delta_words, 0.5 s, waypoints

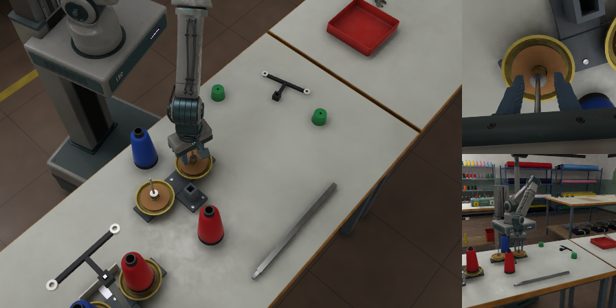R -102 1197 708, 0 100 1, -84 0 -55, 39. Base. Camera 1264, 0 86 51, 100 0 0

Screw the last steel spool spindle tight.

R near 1 cw 3 close 39 B500500500
